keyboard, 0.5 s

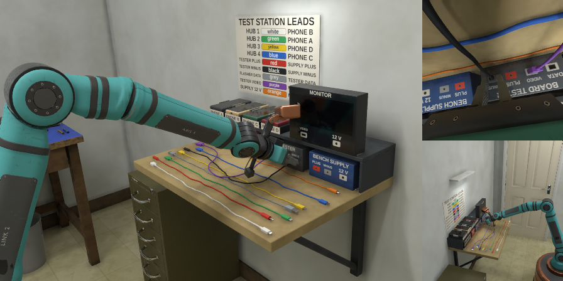R 215 494 1179, 68 54 50, -59 0 81, 19. Camera 535, -2 33 94, 100 7 0

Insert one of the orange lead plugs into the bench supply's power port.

> a47 r46 s36
